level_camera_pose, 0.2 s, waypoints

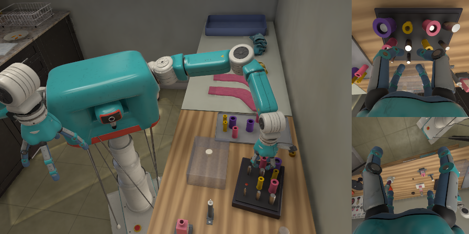R -345 483 435, 0 100 0, 95 0 32, 126, tips 0 -73 123, 72 0 123, 0 72 123, -72 0 123. L 271 824 641, 0 100 1, 41 1 -91, 40, tips 0 26 123, 26 0 123, 0 -27 123, -26 0 123. Base. Camera 969, -5 66 75, 100 8 0
R414621359500600500595500532126t500500500i500500500m500500500r500500500 L568706410500600501541501409040t500500500i500500500m500500500r500500500 B500500500

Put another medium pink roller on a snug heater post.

L571708423500600501541501409041
